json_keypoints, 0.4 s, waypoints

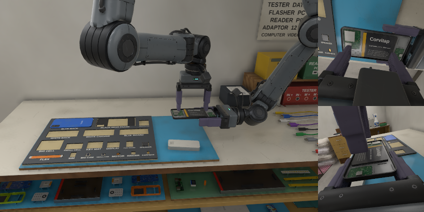R 154 -36 100, 37 93 0, 93 -37 0, 77. L 157 -3 145, 0 0 -100, -41 -91 0, 84. Base. Camera -499 472 499, 81 -42 -40, -46 -89 1
{"right": {"points": [110.3, -148.0, 99.2, 109.3, -18.5, 99.7, 199.7, -54.3, 99.5]}, "left": {"points": [157.3, -3.1, 265.2, 135.9, -50.5, 145.1, 178.7, 44.7, 145.3]}, "base": [0.0, 0.0, 0.000]}

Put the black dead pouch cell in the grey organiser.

{"right": {"points": [110.1, -147.6, 99.4, 115.8, -20.7, 100.0, 192.9, -51.3, 99.8]}, "left": {"points": [154.1, -18.9, 265.9, 134.7, -67.6, 146.0, 173.0, 29.5, 145.8]}}
